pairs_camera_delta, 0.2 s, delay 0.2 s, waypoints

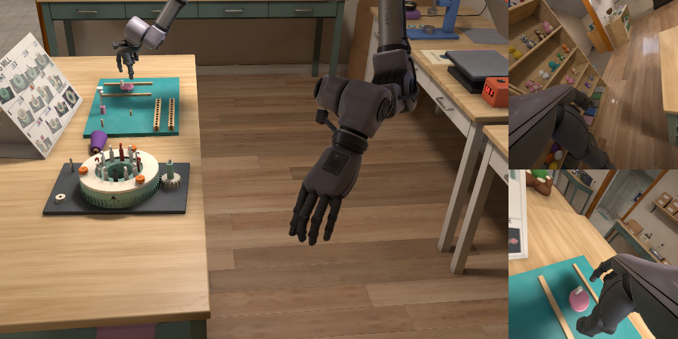R -484 -370 2086, -3 84 55, -54 -47 70, 44, tips 15 6 124, 24 87 125, 5 44 74, -11 40 66, -27 37 59. L 114 86 1005, -3 84 55, 62 -41 66, 96, tips 15 12 123, 26 -105 124, 5 -106 125, -16 -106 122, -40 -102 103. Base. Camera 947, 3 -84 -55

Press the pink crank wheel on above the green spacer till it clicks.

R: position x=-8 y=+0 z=+26 rotation rx=-0.2 ry=+4.6 rz=+3.0 grip=-1 thumb thumb_x=+0 thumb_y=+0 thumb_z=+0 index index_x=+0 index_y=+0 index_z=+0 middle middle_x=+0 middle_y=+0 middle_z=-1 ring ring_x=+0 ring_y=+0 ring_z=+0 little little_x=+0 little_y=+0 little_z=+0 | L: thumb thumb_x=+0 thumb_y=+0 thumb_z=+0 index index_x=+0 index_y=+0 index_z=+0 | base forward=+0 left=+0 turn_left=+0.0
